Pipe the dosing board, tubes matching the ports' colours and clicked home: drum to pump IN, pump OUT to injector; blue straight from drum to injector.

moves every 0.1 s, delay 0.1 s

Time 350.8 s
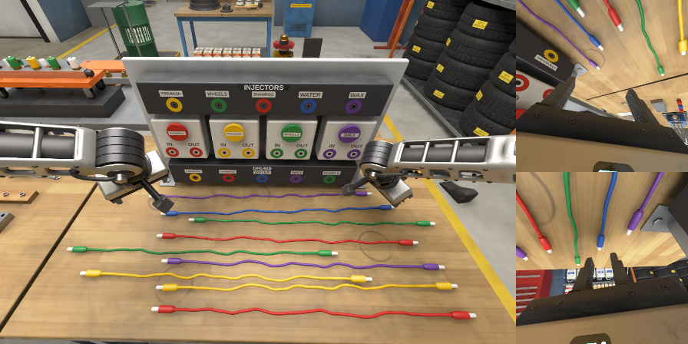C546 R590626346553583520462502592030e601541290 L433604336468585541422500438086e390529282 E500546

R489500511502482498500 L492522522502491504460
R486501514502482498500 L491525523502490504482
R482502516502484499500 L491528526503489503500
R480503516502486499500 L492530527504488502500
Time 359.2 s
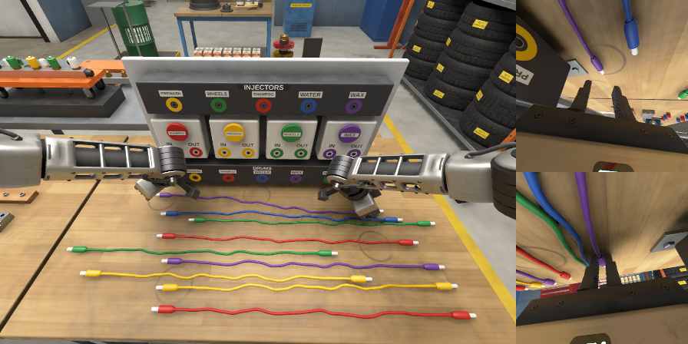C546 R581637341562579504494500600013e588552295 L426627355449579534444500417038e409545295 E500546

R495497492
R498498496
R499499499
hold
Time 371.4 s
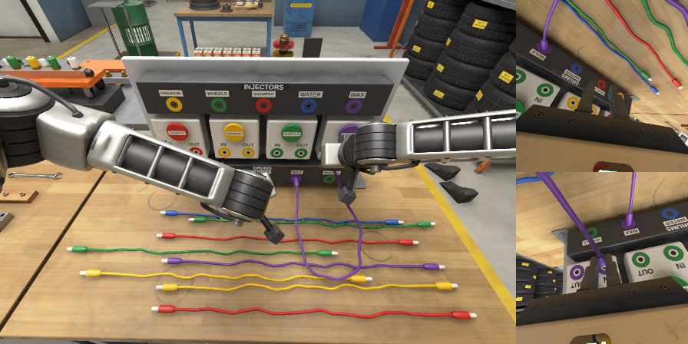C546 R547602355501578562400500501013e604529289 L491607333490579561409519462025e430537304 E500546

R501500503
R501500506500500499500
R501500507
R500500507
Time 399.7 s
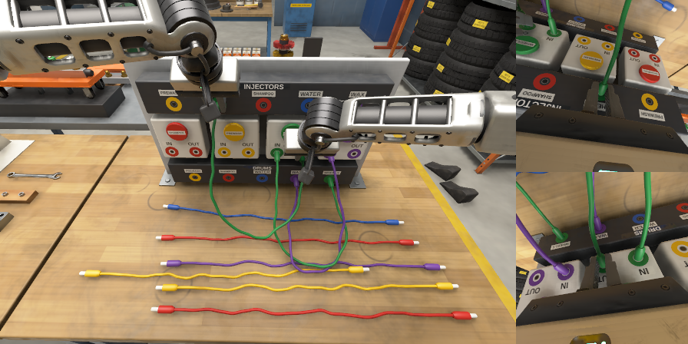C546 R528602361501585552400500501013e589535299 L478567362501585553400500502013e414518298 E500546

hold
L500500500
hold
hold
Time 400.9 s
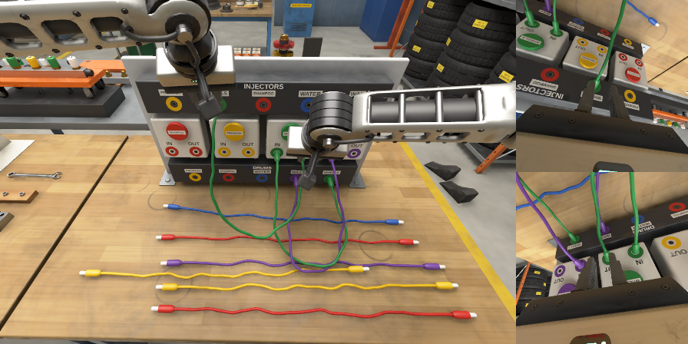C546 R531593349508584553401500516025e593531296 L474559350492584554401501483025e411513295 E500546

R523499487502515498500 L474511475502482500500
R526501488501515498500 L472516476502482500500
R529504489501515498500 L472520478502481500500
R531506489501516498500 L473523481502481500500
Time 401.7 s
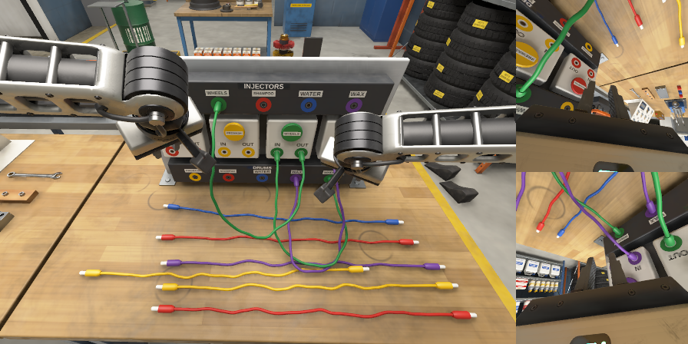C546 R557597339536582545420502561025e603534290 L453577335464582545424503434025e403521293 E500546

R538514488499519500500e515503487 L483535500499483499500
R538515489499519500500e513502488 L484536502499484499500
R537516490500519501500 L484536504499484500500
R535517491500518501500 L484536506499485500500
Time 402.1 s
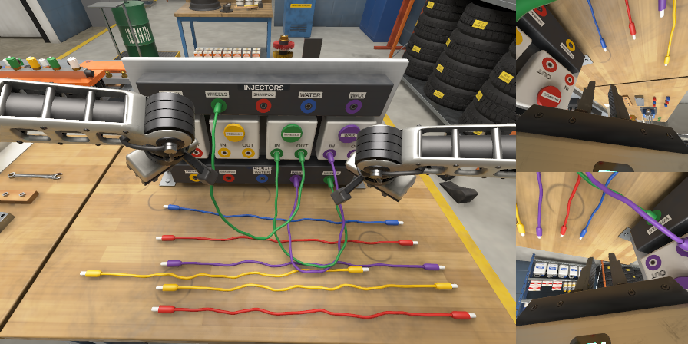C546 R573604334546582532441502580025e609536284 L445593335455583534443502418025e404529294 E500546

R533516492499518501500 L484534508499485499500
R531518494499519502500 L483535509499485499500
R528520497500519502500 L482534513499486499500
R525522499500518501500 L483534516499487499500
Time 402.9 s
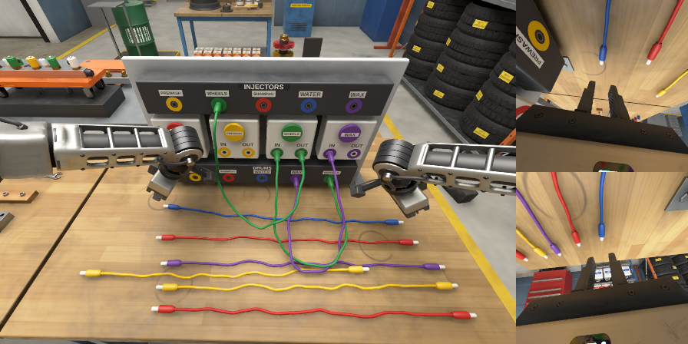C546 R592622333553585506488501599025e609544283 L436622345447584510481500402025e414546298 E500546

R499515504500507501500 L510515504500494500500
R499508502 L506508502500497500500
R499503501500501500500 L502503501
hold
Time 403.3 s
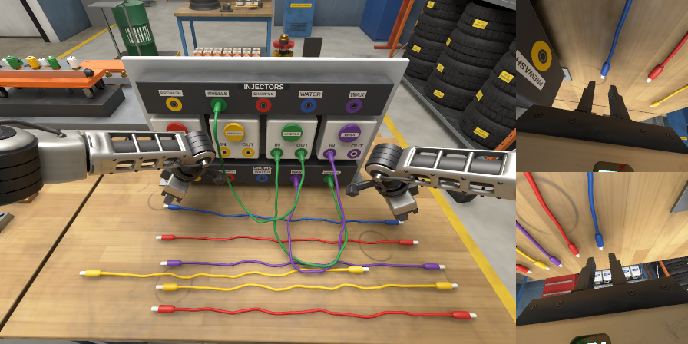C546 R592626334553585503494501600025e606547284 L439626346447584507487500401025e420549299 E500546

R500500500
hold
R500501500 L500502500
R500509500501503500500 L499510499
R499518500501506500500 L499518498500501499500
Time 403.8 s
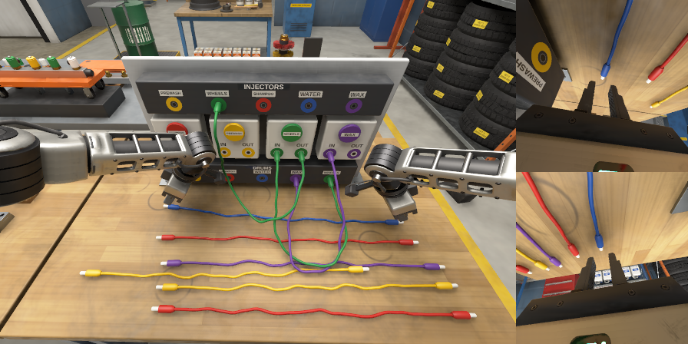C546 R592628334553585502496500600025e605548285 L439628346447585507487500401025e420550299 E500546

R499521500500505500500 L499520499
R499518500500503500500 L499519500
R500516500 L499516500
R500513500 L500513500
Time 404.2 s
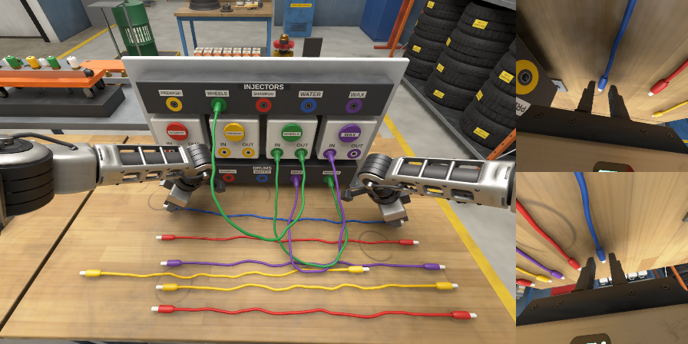C546 R592636334553585499501500600025e602552286 L439636346448585507486500401025e422554298 E500546

R500507500 L500508499
hold
R500501500
R500501500500500500475 L500502500500500500475
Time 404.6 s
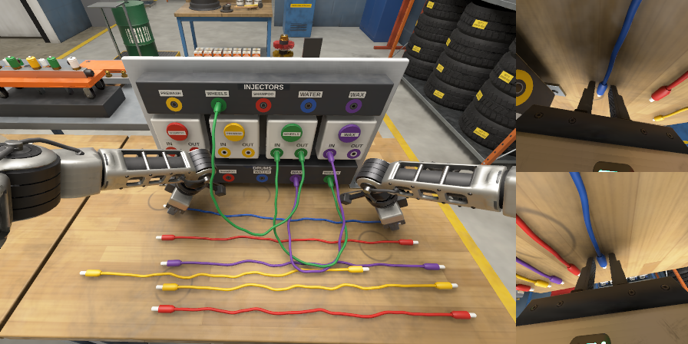C546 R592638334553585500501500600025e601553287 L439638346448585508486500401025e423555298 E500546

hold
hold
hold
hold
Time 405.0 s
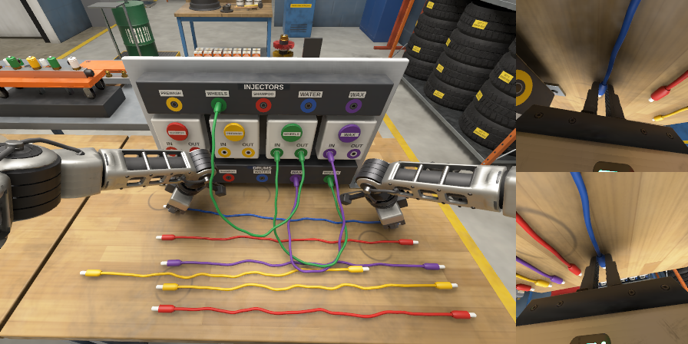C546 R592638334553585499502500600013e601553287 L439638346447585508486500401013e423555298 E500546

hold
hold
hold
R498488500500497501500 L498489495500502498500
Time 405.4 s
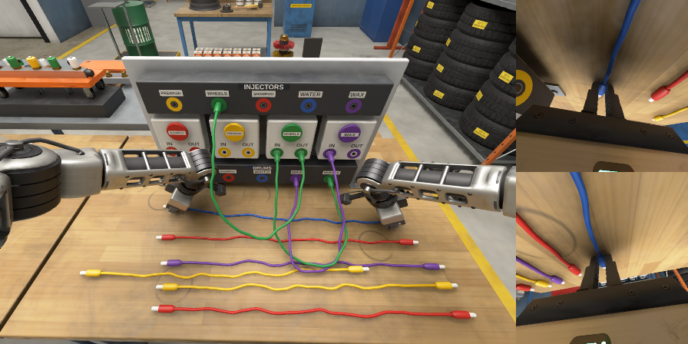C546 R592638334553585499502500600013e601553287 L439638346448585507486500401013e423555298 E500546

R497475499500494503500 L496476489499504497500
R497471497500490505500 L495472487499507495500
R497475493499487506500 L495477485498510494500
R496477488498485506500 L495480480498511494500
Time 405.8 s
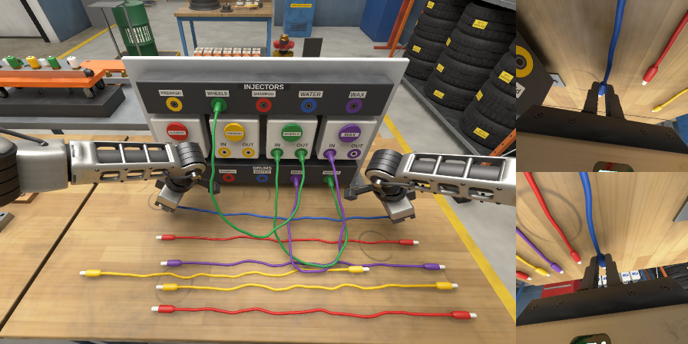C546 R590627332547588506488500599013e609547282 L437628341454588512476500403013e410548295 E500546

R495476482498484505500 L495479473498512495500
R492475471497485503500 L496478463498512496500
R490473463496487501500 L496477455499512498500
R488471459495488499500 L499477451500511500500
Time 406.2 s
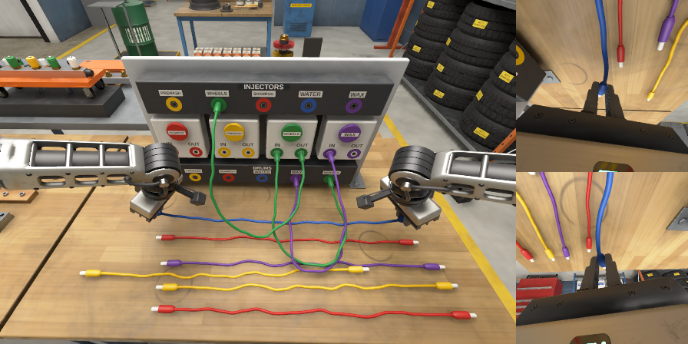C546 R587618323541591512468502595013e616542275 L436620328462591516461500408013e399543289 E500546

R486470459495489498500 L503476451500510501500e481488484
R483465465496487497500 L514473457500511501500e494488495
R480461474496485497500 L526471466501513501500
R478458487496483497500e496484508 L537470477502515501500
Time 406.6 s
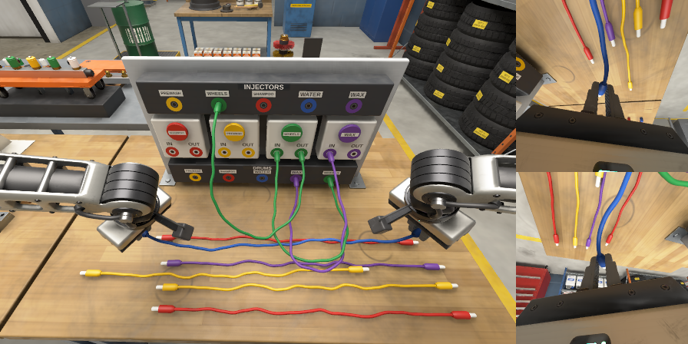C546 R581604307541590515451508587013e621537268 L440609309465591524446501416013e391537283 E500546

R477457498496482497500e492482515 L545471488502516500500
R478458506497482497500 L549472497502516499500
R478460511498482497500 L551474502503515499500
R478461516499482497500 L552476507504515499500
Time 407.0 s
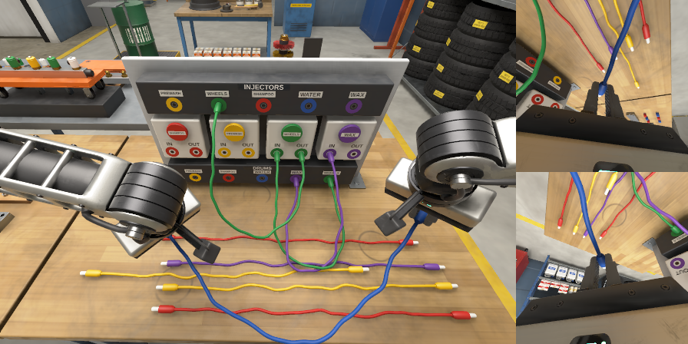C546 R570584308540589523428515568013e617528274 L462595305473589536426505433013e406533295 E500546

R477462519500482497500e485472517 L553480511503515498500
R475464522500482498500e485470515 L551485515504516497500
R472467524501481499500 L548492519504517496500
R469472527502481500500 L543503526505517495500
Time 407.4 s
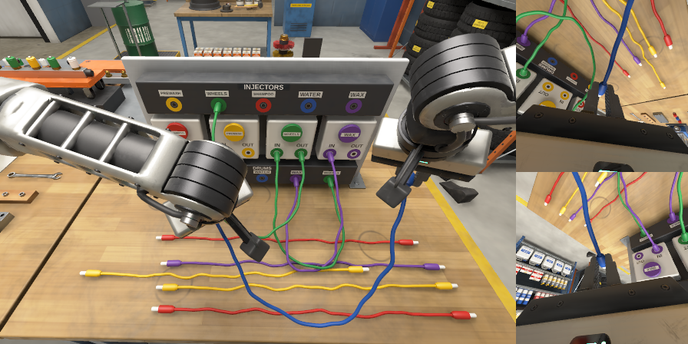C546 R560568317535588533413517546013e610518281 L483588311486588546413511452013e422529302 E500546

R468477529503481501500 L536514531506517494500
R468485530504483502500 L525527535506516493500
R469492530505484504500 L516536538505514493500
R471498529504486505500 L510541538504513492500
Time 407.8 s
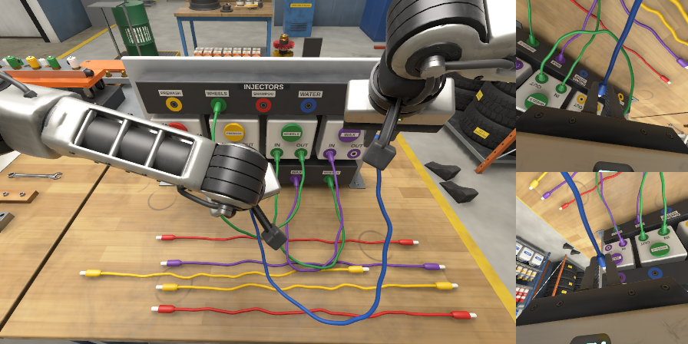C546 R546561329522586545403513523013e604515287 L496598325505584553406522474013e423535303 E500546

R473501528504488505500 L507542537504512492500
R473503527504489505500 L505542536504511492500
R474506527503490505500 L506542534503511492500
R477510527502493505500 L508540531501510492500
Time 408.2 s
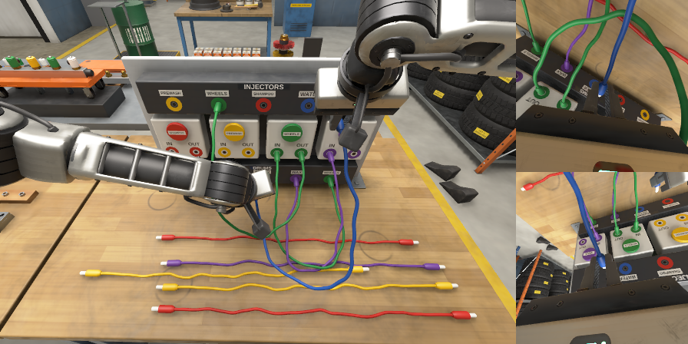C546 R534562341508585552400505507013e599517291 L499615341523580555406533492013e420545300 E500546

R480513528501495505500 L510535529500509493500
R487511528501497504500 L508525528500506495500
R493507526501498502500 L505515526500504497500e513503503
R497503519 L501508518e509498503
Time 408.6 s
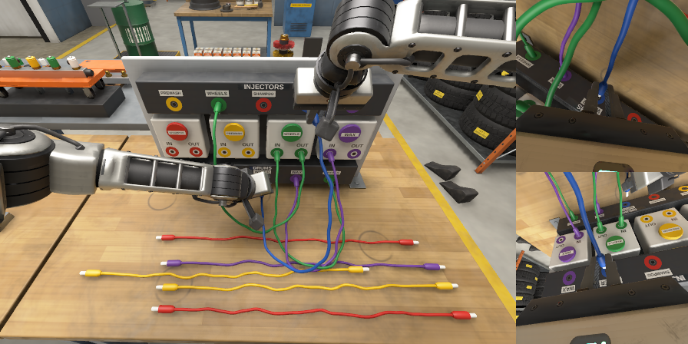C546 R528566351501585553400500502013e595520294 L503626351534578553408540500013e423550300 E500546

R499501511 L500503511
R500500504 L499501504
hold
hold
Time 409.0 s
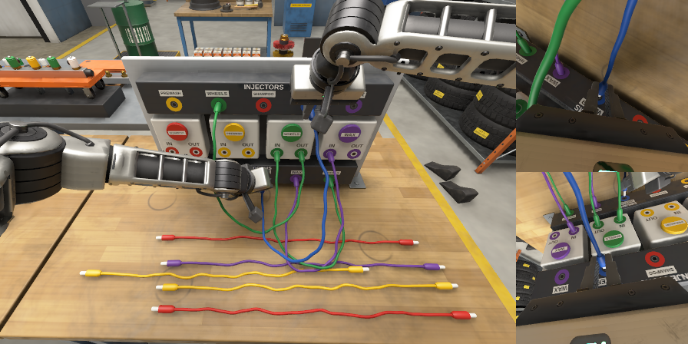C546 R528567356501585553400500501013e593521296 L503627356535578552409541501013e426550301 E500546

hold
R500500500
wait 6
R500500503 L501500503
R500500505 L501501506
R500501507499500501500 L501500507
R500500507 L500500507
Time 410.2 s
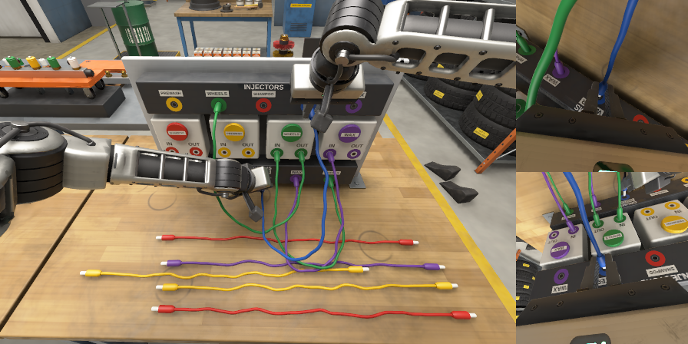C546 R528567357501585553400500501013e592521296 L503627357535578552409540501013e427550301 E500546

R500500509500500500500 L500500509
R500500511 L500500511
R501500509 L500500512
R501500507
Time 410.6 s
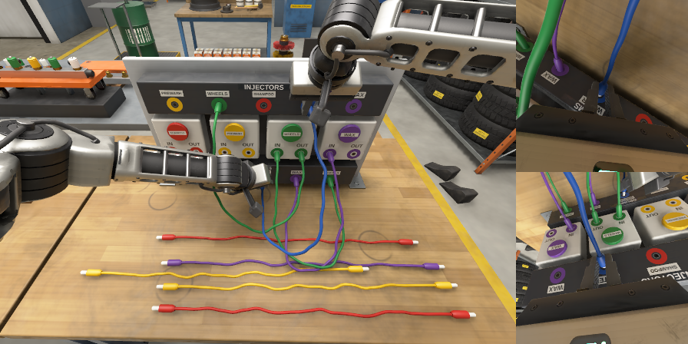C546 R528567360500585552400500501013e591522298 L503627360535578552409541501013e428549303 E500546

hold
hold
hold
hold
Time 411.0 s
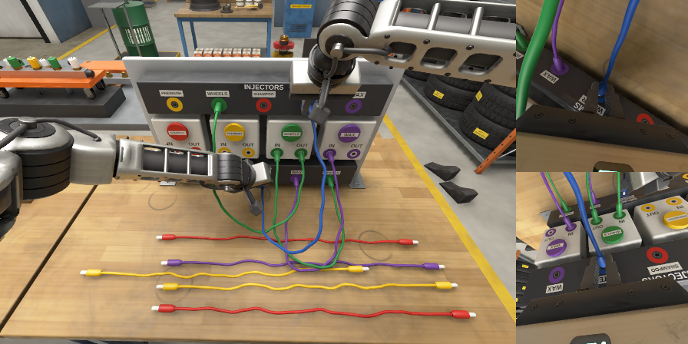C546 R528567360500585552400500501013e591522297 L503627360535578552409540501013e429549302 E500546

R501501506504500500500 L500502507504499500500
R501501506506500500500 L500502507505499500500
R501500507500499500500 L500501507499498499500
R501498508494498500500 L500499509494498500500
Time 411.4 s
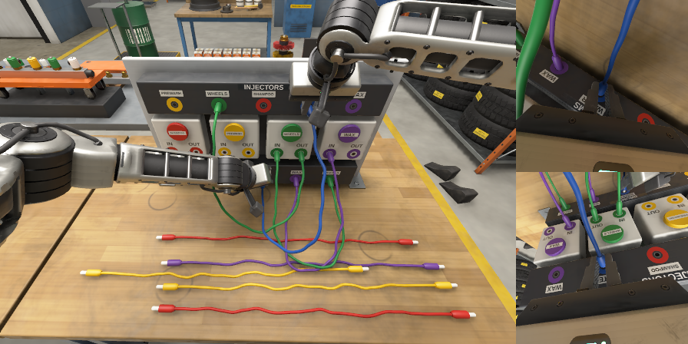C546 R528567361500583555400500501013e591522297 L503627361535576554409540502013e429550302 E500546

R501498514497500500500 L500499514498499500500
R501499519505502500500 L499500520504501500500
R500500523509503501500 L499501524507503499500
R500499525509503501500 L499500526507502500500
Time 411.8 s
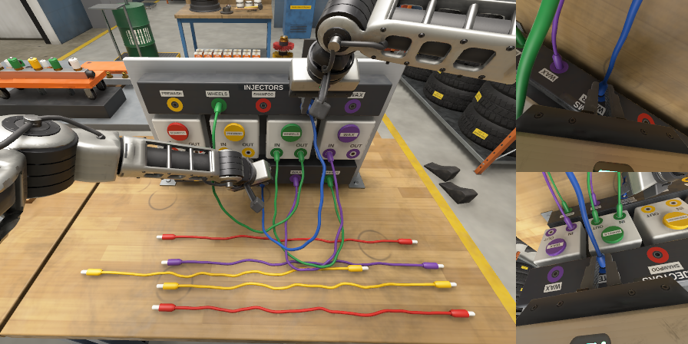C545 R528567363501586551400501501013e589522300 L503627363535579551409541501013e430549304 E500546

R501499523505499501500 L499500527505497500500
R502498523503496501500 L500499527502494500500
R502497524502499501500 L500499524500498499500
R501497522501503501500 L499498522500502499500
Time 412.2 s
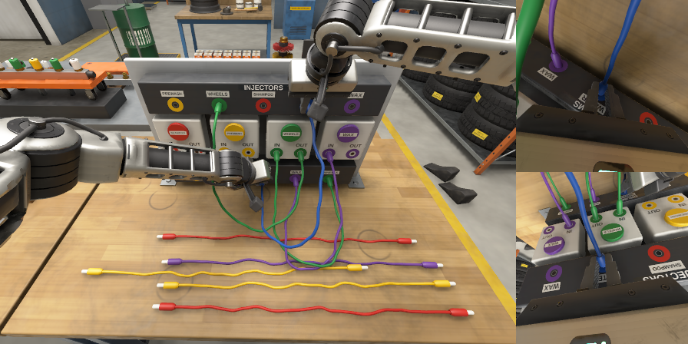C545 R528567364500586551400500500013e589522301 L503627364534579551408540500013e432549305 E500546

R500498511 L499500511502501499500
R501500500506500501500 L500501500504498499500
R501500497 L500500498e494503498
hold
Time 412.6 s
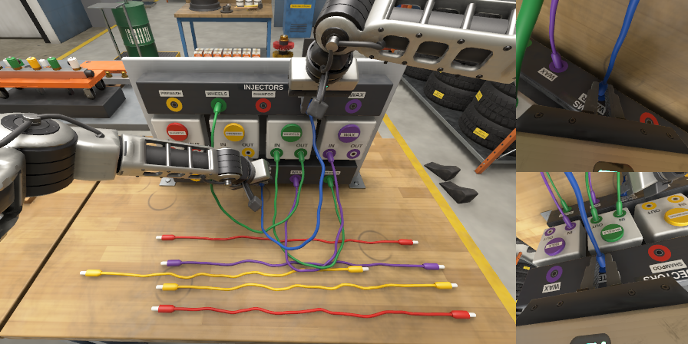C546 R528567361500585552400500501013e591522297 L503627361536578551409541502013e429548302 E500546

L500500499501499500500
hold
hold
R500499498500500500512 L500500499501499500512
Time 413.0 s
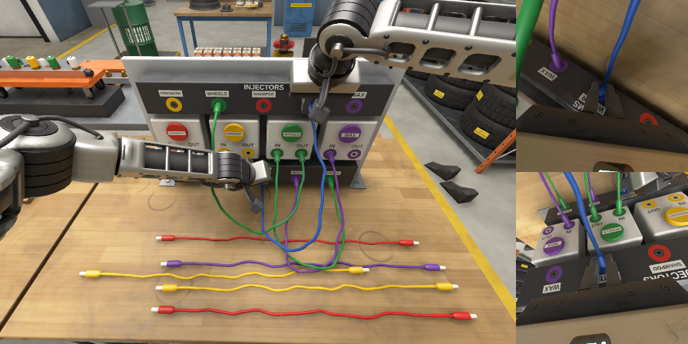C546 R528567361500585553400499501013e591522297 L503627361536578552409541501013e429548302 E500546

hold
hold
L499500500500500500500
R501499499 L499499498
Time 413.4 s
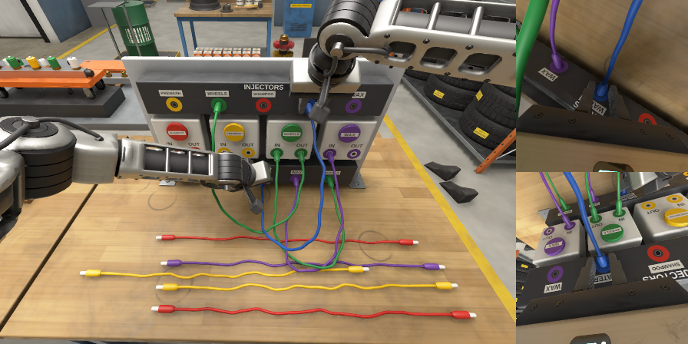C546 R528567361500585553400499501025e591522297 L503627361535577553409541501025e429549302 E500546

R501491489500502500500 L496491489
R503483479500504500500 L493481480499498500500
R511483473501508500500 L492473473499494501500
R521489473501513501500 L494470470499490503500
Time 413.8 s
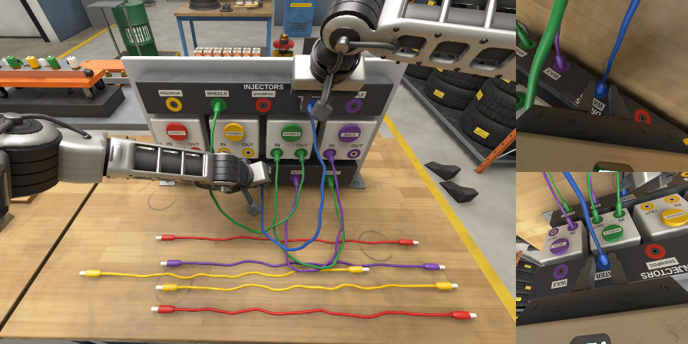C546 R529562355502585553400499505025e594519295 L501622355534578553409541499025e423545301 E500546

R531497475501516501500 L496467468498487504500
R537504476501517501500 L497464468497484506500
R540508477502517500500 L497463468496483506500e510478506
R542510479502517500500 L497464468495483506500e516475507
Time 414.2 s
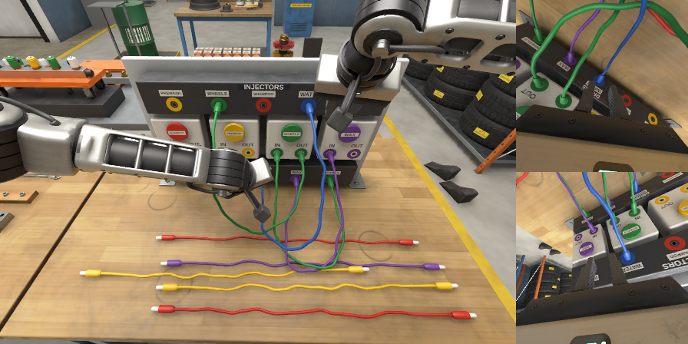C546 R543562344513584553404497528025e604519288 L499607342518581555409535479025e422538302 E500546

R541512480501517500500 L495468469495483506500e518478506
R540513480501517500500 L494472470495482506500e517485505
R538515480501516500500 L490478472495482506500
R536519480500516499500 L485485472495482505500
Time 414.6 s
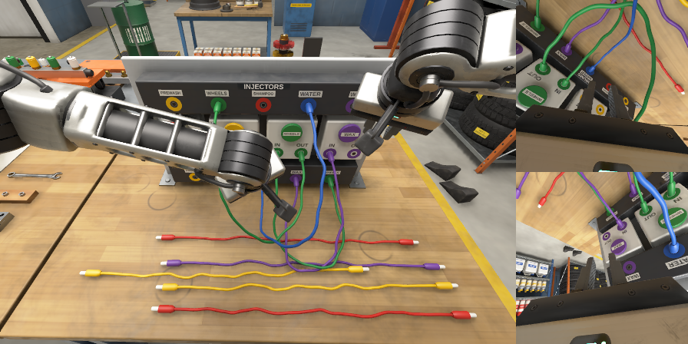C546 R560567336526582550414496551025e613523279 L497594329498585552415525454025e428531304 E500546

R534522481500516499500 L481492475496482505500
R532524481500517499500 L477499476496482505500
R532526481500517499500 L474507477497482504500
R530528482499516499500 L470513479497482504500e494502499
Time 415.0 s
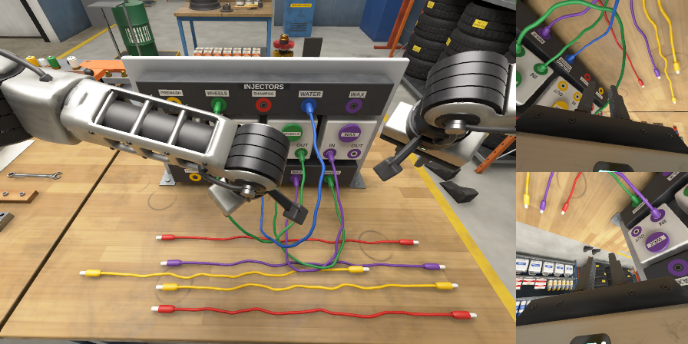C546 R574576327538582543429497570025e619527271 L488591318479587544428517432025e429531304 E500546

R528531482499516500500 L466520480497482504500e490499499
R527533482499517500500 L463524481497482504500e488502498
R526535482499517500500 L462527482497482504500e487502497
R526536483498517500500 L461528483497482504500
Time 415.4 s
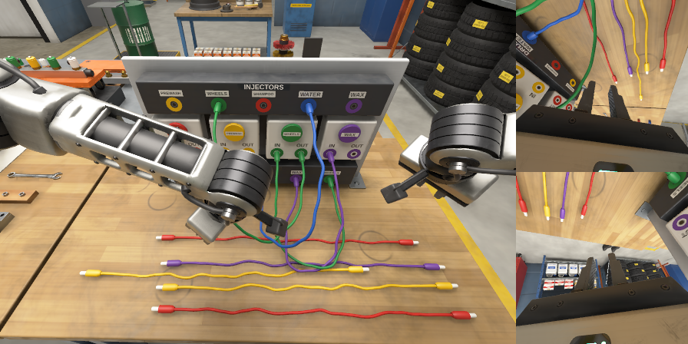C546 R587589320548582531448498585025e622532266 L473600310464587532448510415025e424531303 E500546

R525537482498518500500e502509494 L462528485497482504500
R524539481498518500500e502507495 L464529487496483504500
R522540481498518501500 L469528492496484504500
R520541483499518502500 L474526495497486504500
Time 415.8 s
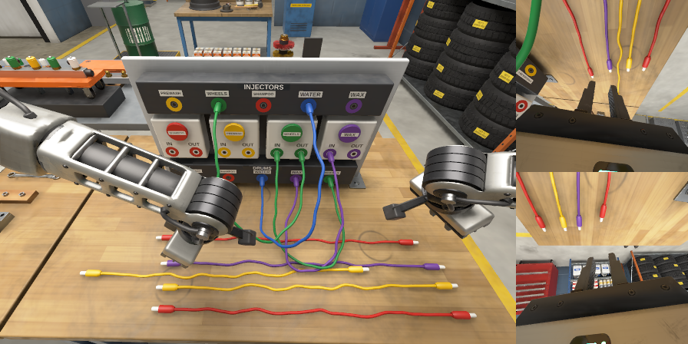C546 R596604313553583517469500595025e623536264 L459611304454586519469504405025e419536301 E500546

R515539485500517502500 L482523501498487503500
R509536486500515502500 L488522505498488502500
R504527489500511502500 L492519506499489501500
R500518493501508501500 L495516504500491500500
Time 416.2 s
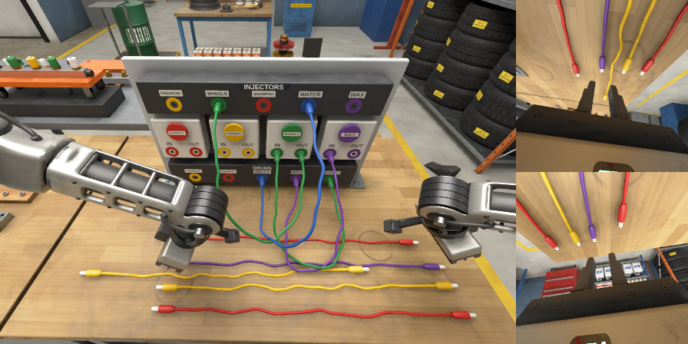C546 R603623305554584502496501600025e622542264 L450623304447584504490499400025e415543299 E500546

R499510497 L498511502501494499500
R499505499500502501500 L499506502501497499500
L500502501
R500500500500500500500
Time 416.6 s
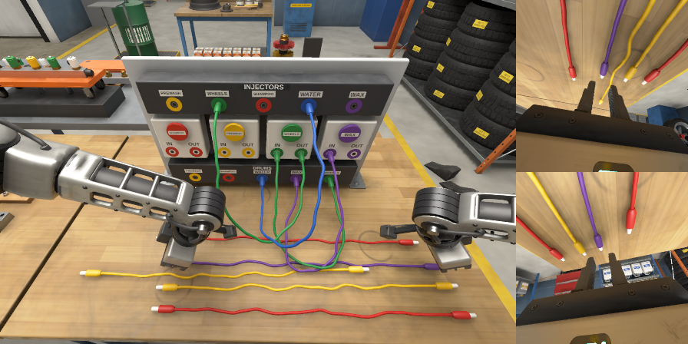C546 R603626304553585499502500600025e622543265 L449627305447585501498500400025e415545298 E500546

L500500500500500500500
L500500500
R500502500 L500501500500499500500
R500510499500501500500 L500509501500497500500
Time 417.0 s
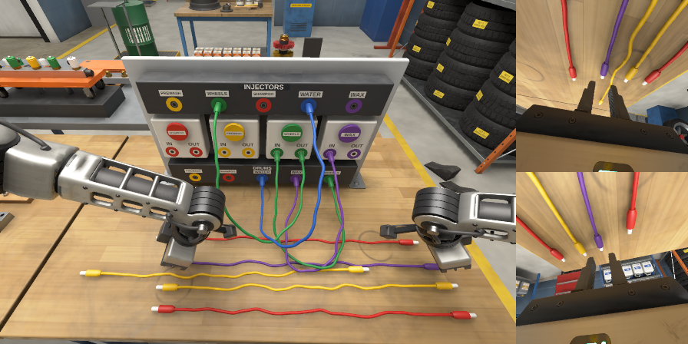C546 R603627304553585499502500600025e621543265 L449627305447585501499500400025e415545298 E500546

R500518499 L500518502500496500500
R500520499 L500521502500497500500
R499519499 L500518502500498500500
R500516500 L501515500
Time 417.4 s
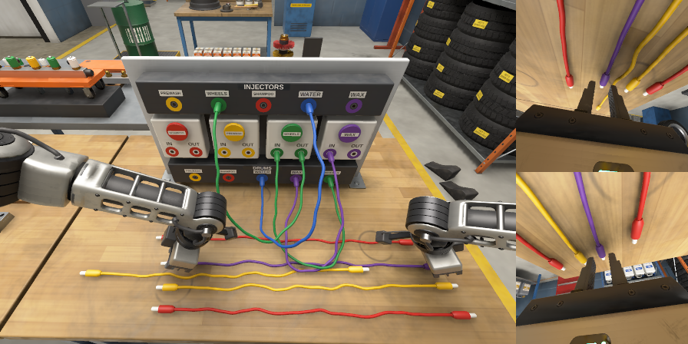C546 R603633304553585499503500600025e620546266 L449634306447585498503500400025e417549298 E500546

R500513500 L500513500
R500508500 L500508500
hold
hold
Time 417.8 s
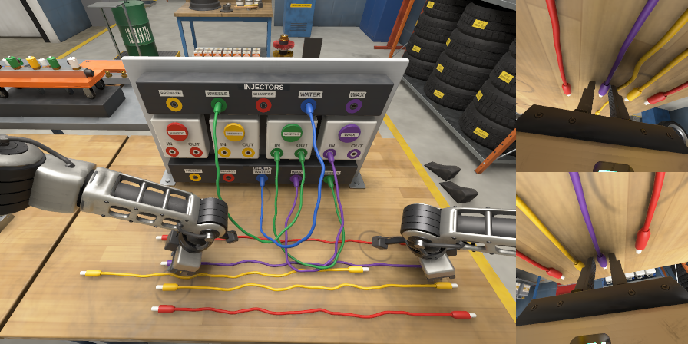C546 R603638304553585499503500600025e619548268 L449638306447585498504500400025e419552298 E500546

R499502500500500500475 L500502500500500500475
hold
hold
hold
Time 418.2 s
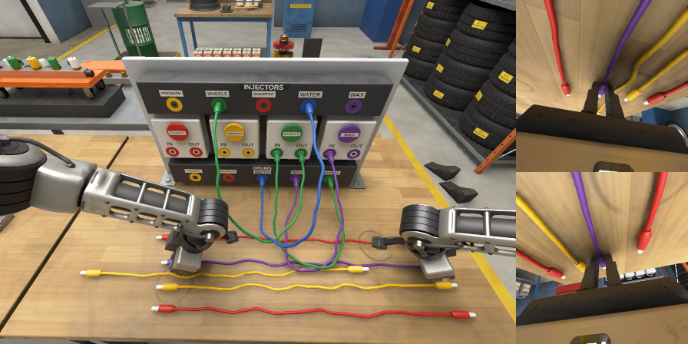C546 R603638304554584498503500600013e619549268 L449638306447585498504500400013e419552298 E500546

hold
hold
R498487500500499500500 L501487500500502500500
R496472498500497500500 L503472499501504500500
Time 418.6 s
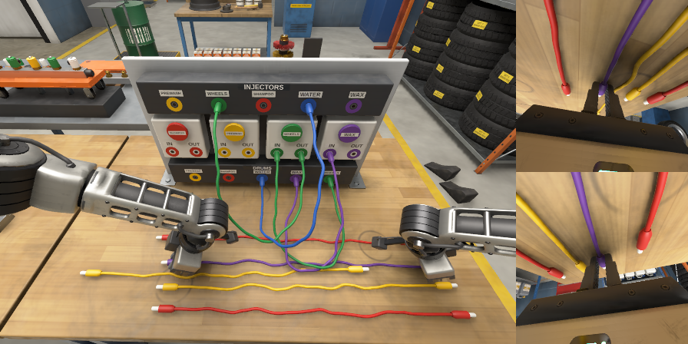C546 R602636303554584499502500600013e619548267 L449636306447585498503500400013e418551298 E500546

R494464494499493500500 L506463496502509499500
R493464493498490501500 L509464494503513499500
R494465494497488501500 L513466495503516498500
R496465495496488501500 L517467495504518498500e504479505
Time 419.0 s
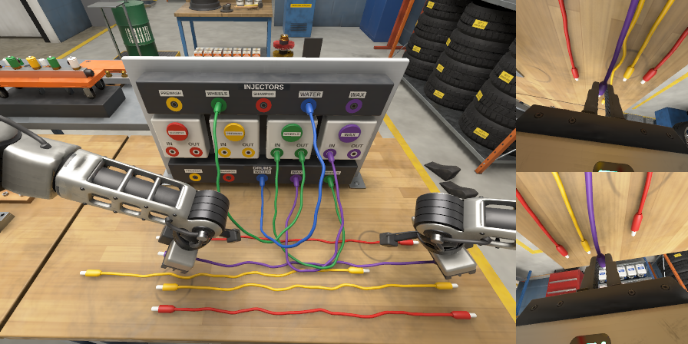C546 R600621301552585504489502599013e623541261 L453621304449586511485504401012e416542299 E500546

R497466496496487501500 L520468494504518497500e505479505
R497466497495487501500 L522468495504518496500e508478505
R496468498495487501500e505488489 L524468497504518495500e507480503
R495471500495487501500 L525468498504518495500e507481504
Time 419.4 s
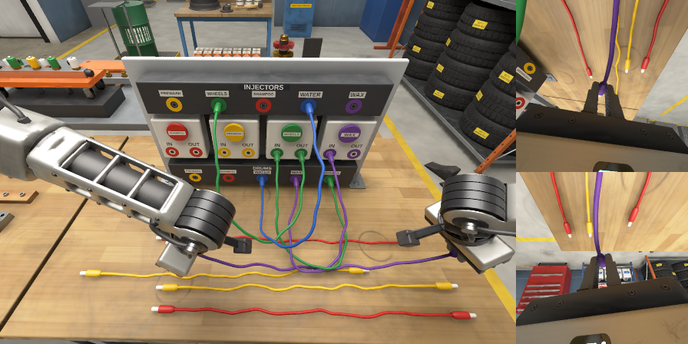C546 R599608300550586508472508596013e626537256 L461608302458587527463511408013e418535301 E500546

R493474503496487500500 L528467501504518495500e509478503
R491477505496486499500 L530467504504518496500
R489480508496485499500 L532467506505518495500
R487483510497485498500 L534467508505518495500
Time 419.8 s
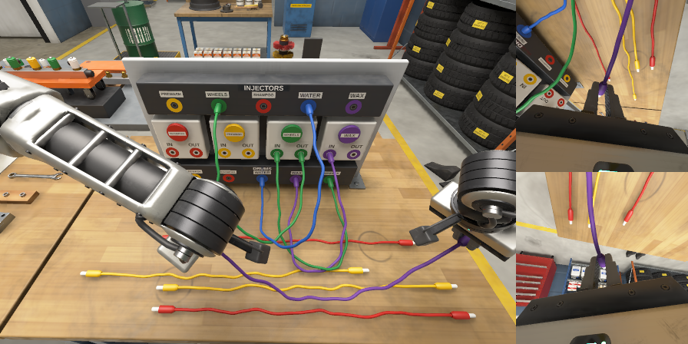C546 R595596301548587513451514586013e627533255 L475593303476587544438521424013e423524302 E500546

R485486512498485498500 L535466510505517495500
R484488514498484498500 L537466512505517494500
R483490515498483498500 L538466514504518494500
R482492517499482498500 L538467515504518494500
